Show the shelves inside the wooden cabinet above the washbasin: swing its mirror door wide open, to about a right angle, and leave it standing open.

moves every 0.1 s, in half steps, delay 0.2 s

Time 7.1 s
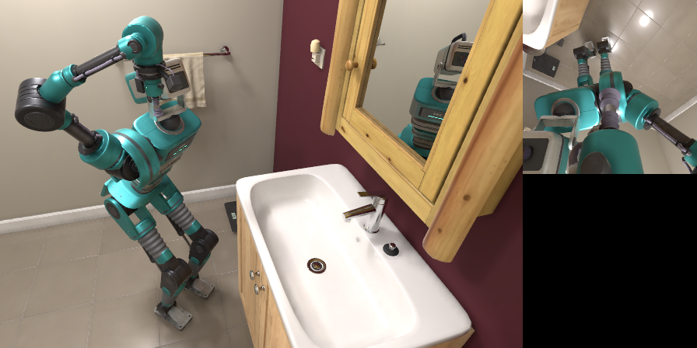C537 R445598433500600500452500412040e385587420

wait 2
R501502496503506497500
R500504489507514491500
R498506484512522487500e476514492
R501508478517532483500e469518490
R501508474524540478500e462526484
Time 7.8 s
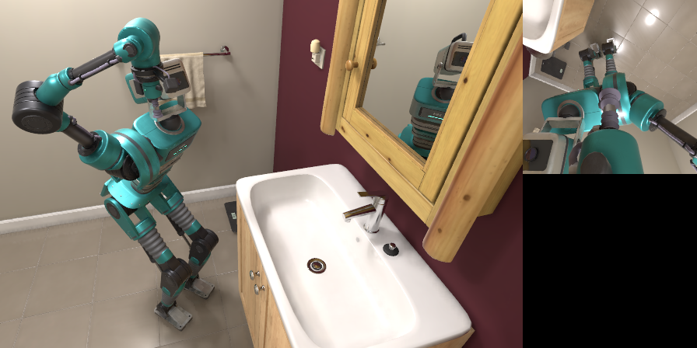C537 R445599431506600505443508418040e382589419

R504510469532548476500e456534480
R506512464542556474500e453542477
R508514459551560475500e450550474
R510514456561564475500e452560468
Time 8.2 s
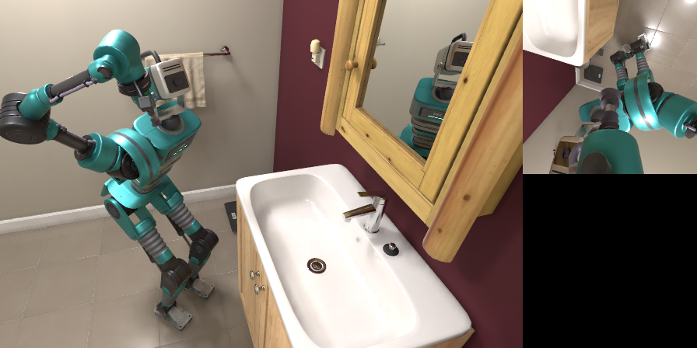C537 R446601424529593523422537449040e373597414

R515514454571566478500e455570465
R521514454583564482500e462576465
R530516453593562487500e469582462
R536518453602558495500
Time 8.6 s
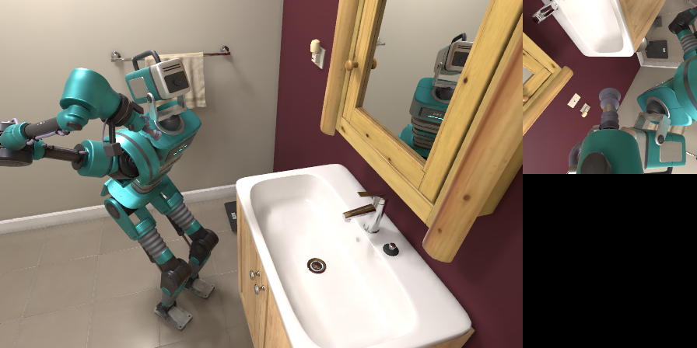C537 R450604414560566545421559518040e364611407

R544520456611550502500
R552524462618542508500e503590456
R561530469623532517500e517594453
R571536478624522525500e531582457
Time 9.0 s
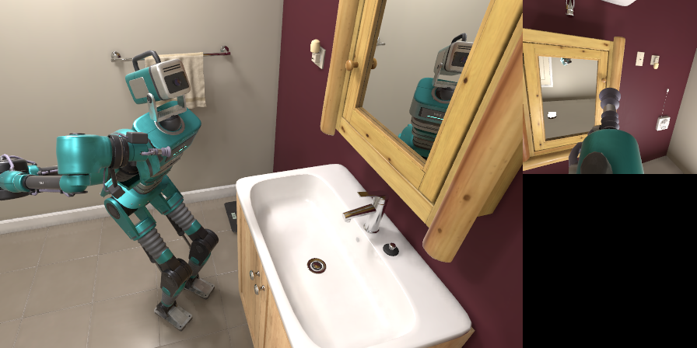C537 R459609404580522555441512580040e362631398

R580540492621514533500e545568460
R586546509618506538500e552558462
R587552523612500544500
R587556539603496550500e561540469
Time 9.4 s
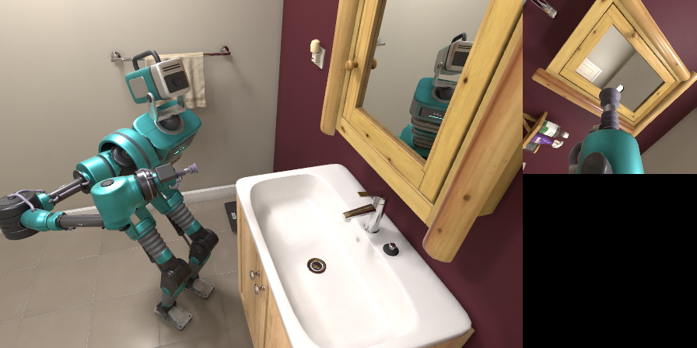C537 R477618402585490551458428556040e371647388

R581562552594494553500
R573564561582494555500e565520479
R563566567572494557500e560500483
R551564569560496555500
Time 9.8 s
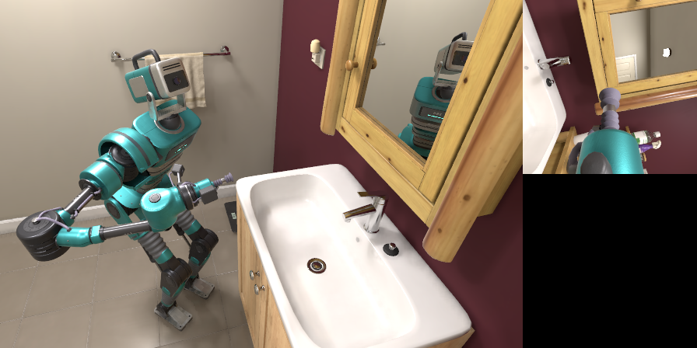C537 R495631413588489547494401488040e386655382

R539562567549498552500
R528558560541500547500
R519552553532502541500
R513544542523502534500e528486496
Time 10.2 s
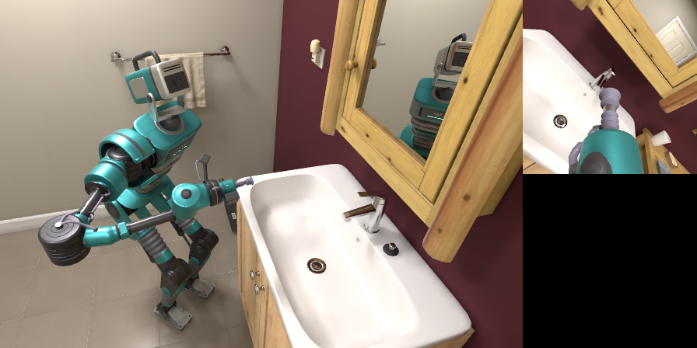C537 R505645428588505548531419451040e398654380

R507534531516502526500
R503524520511502517500
R502514510506500511500
hold
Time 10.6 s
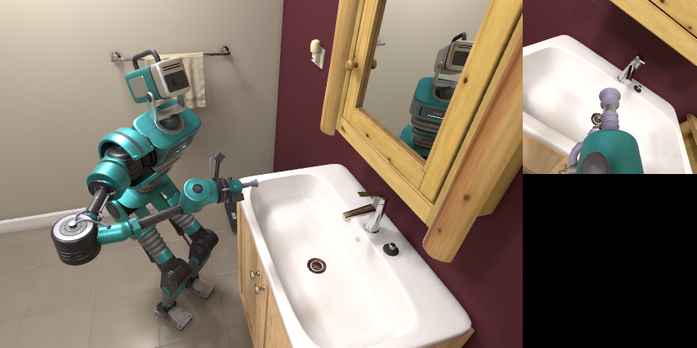C537 R507653436586517548546436439040e404652380

hold
hold
R509482512510504503500
R520464527524506506500
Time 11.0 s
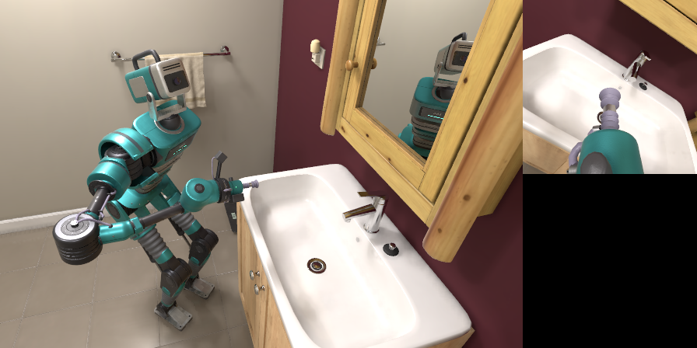C537 R507652436586517548547437438040e404652380

R531452538531506508500
R537442542533508509500
R543432548533510509500
R547430553533510509500e590482518
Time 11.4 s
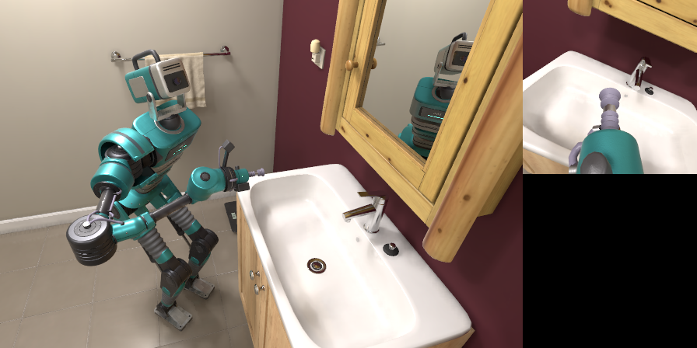C537 R514641445588512547547457423040e416653380

R550430554536508510500
R552430555535508509500
R556434554533508509500
R560440553533508509500
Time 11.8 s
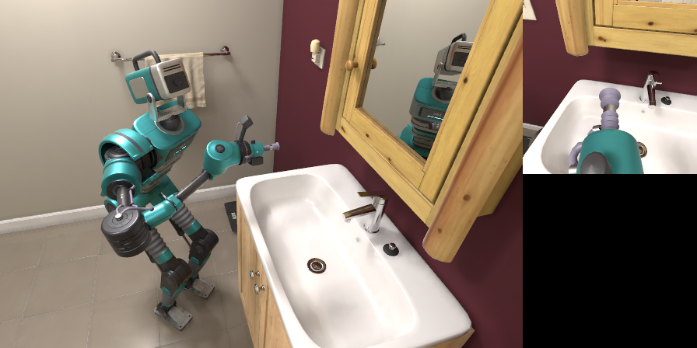C537 R524627456590507544544479413040e437649386

R563442551535510509500
R567444550536510510500
R572448550534510511500e575482571
R575454547533510509500e568484575
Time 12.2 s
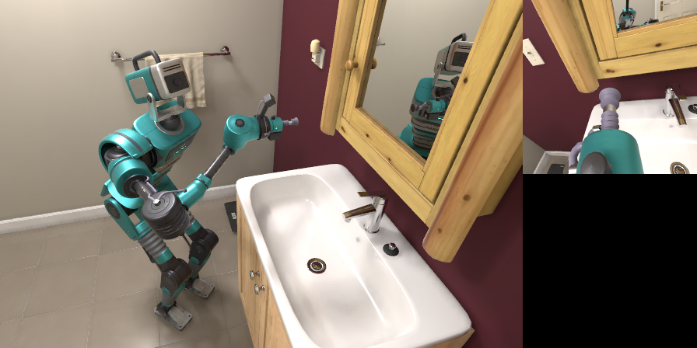C537 R539614467592504540539507408040e456646399

R578460546534508507500e564492581
R583466542535508509500e560492589
R582474538533510509500e550494590
R576480532533510509500e540494587
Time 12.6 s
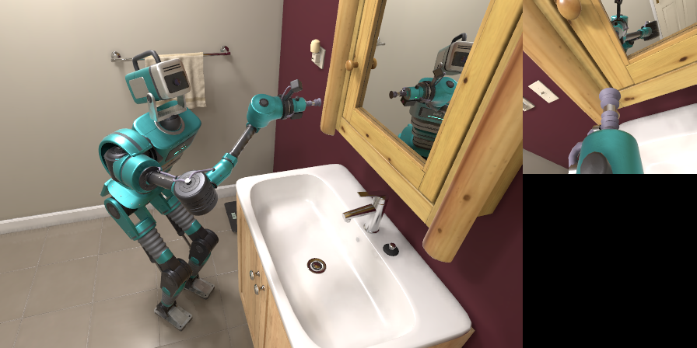C537 R559604479594501534531537412040e471642418

R565488525531508508500e530494576
R556492520525508506460
R545496513515504501500
R535498509504502499500
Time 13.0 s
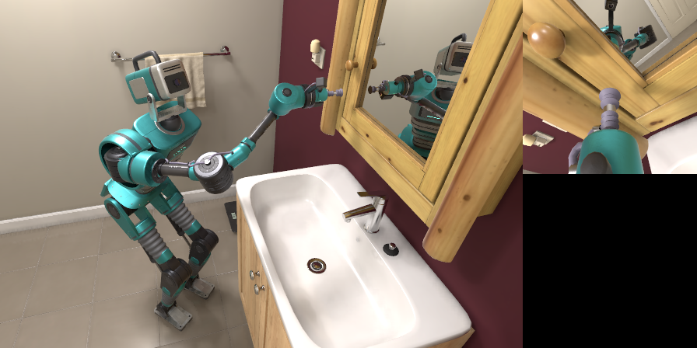C537 R571601484596501529523556420040e478640436

R525498504
R516498503
R507500502500500500500
R504500501
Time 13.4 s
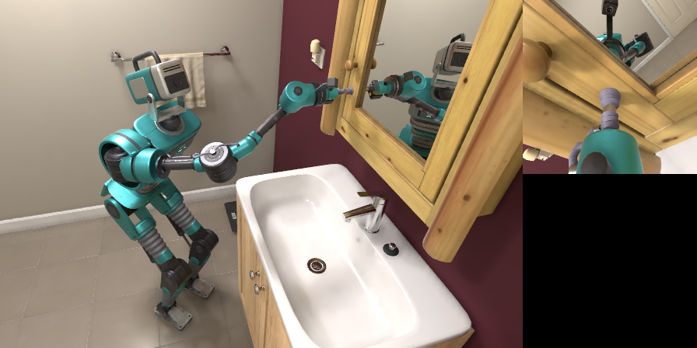C537 R577601486596500528523557421000e479639442

hold
hold
R487500494500496500500
R468500488500490500500
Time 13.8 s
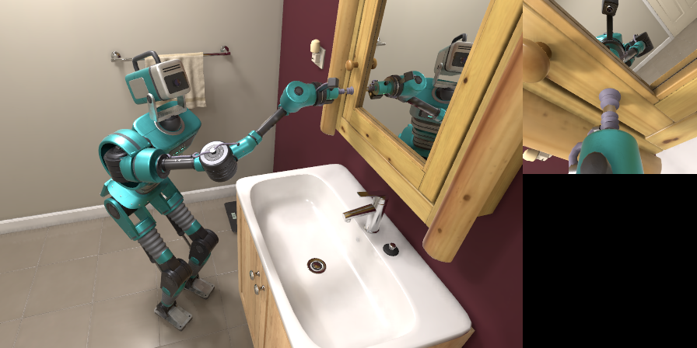C537 R577601486596500528523557421000e480639442

R449500478500484500500
R434500471500480500500
R422500462500476500500e460510402
R417500454500472500500
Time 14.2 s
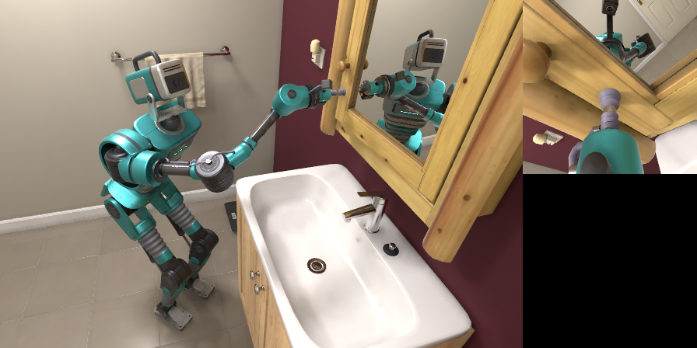C537 R566601482592500538531558424000e476642429

R417498447500472500500
R420498444500472500500
R424498438500472500500
R427498433498472501500
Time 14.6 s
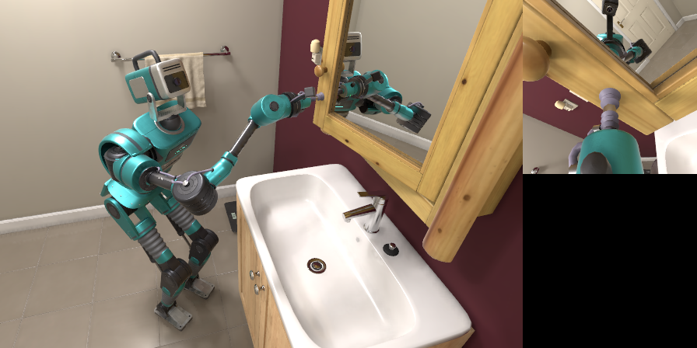C537 R548601471582500557547558433000e464643407

R432500429498472501500
R437500427500472500500
R448500434500476500500
R459500447500480500500
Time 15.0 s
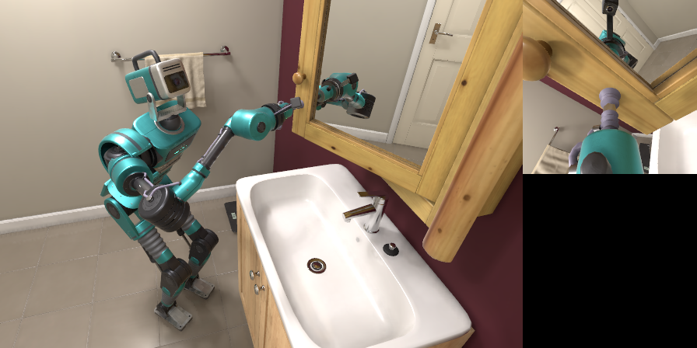C537 R531601454566500575562558446000e449643394

R474500463500486500500
R485500478499492498530
R494500489
hold
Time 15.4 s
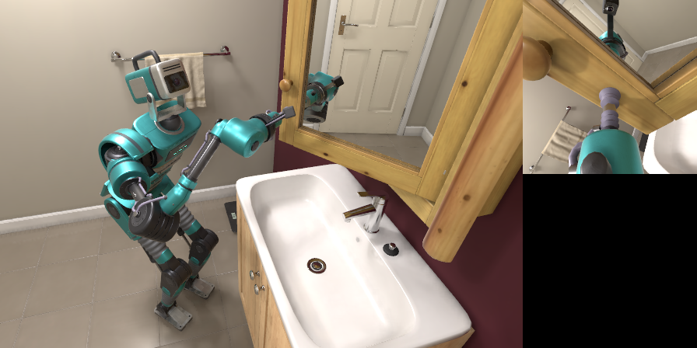C537 R525601448559500581566558452000e446648391

R499500498500500500500
hold
R500500500
hold
hold
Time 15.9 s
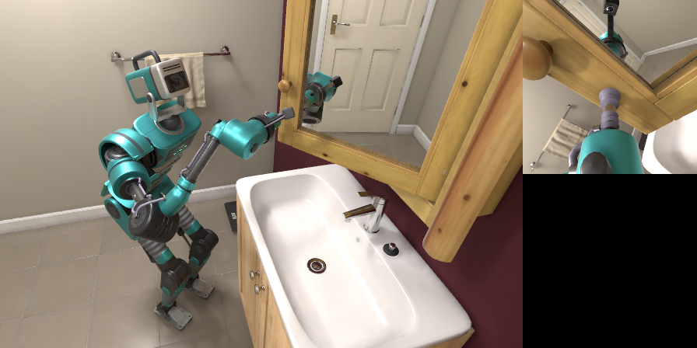C537 R525601447559500581566557452040e446648391

hold
R489500487500510500500
R477500477500520500500
R467498480498528501500e436476470
R468500488498536501500e428468471
R466502500500538500500e441476477
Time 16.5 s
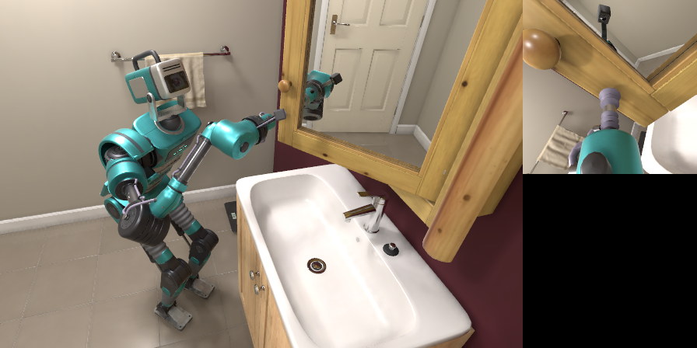C537 R520601443572501569557557441040e437645387

R465502510502536499500e468492488
R470498522500536500500e499502498
R479498529500538500500e526504507
R489498534502540499500
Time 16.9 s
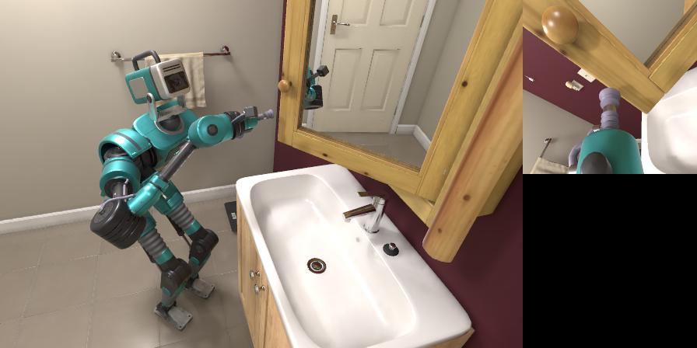C537 R513601446587501550540557428040e429643384

R494498536502540499500
R502500535502538499500
R509498535500538500500
R514498533500538500500
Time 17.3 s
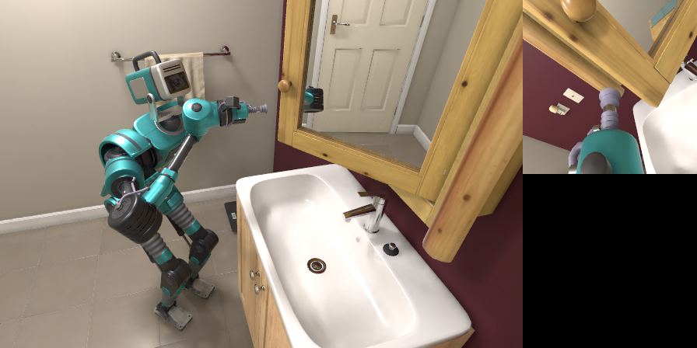C537 R512601453598500522518558420040e440640389

R520500531500538500500
R527502526500538500500e554456555
R530500523500538500500e549456559
R533500516500540500500e545462560
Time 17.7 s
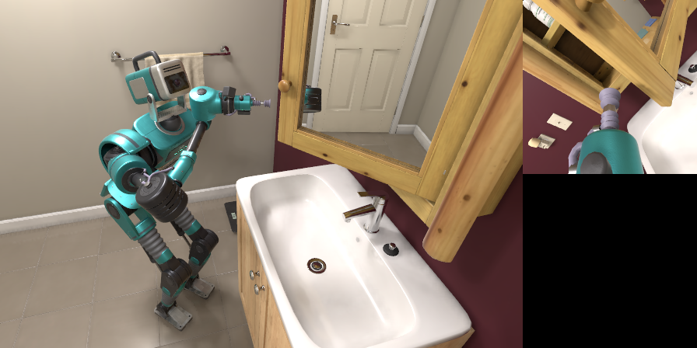C537 R516601460600500493494558418040e454631400

R536502510500540500500
R535500502500538500500
R537500495500538500500
R533500486500538500500
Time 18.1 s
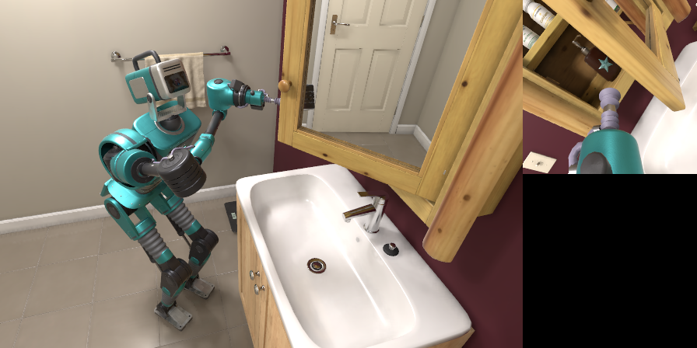C537 R525601462592500460468558425040e463625413

R527500480498536501500e516484539
R516500473500534500500e507484525
R503500467500532500500
R492502467500524500500
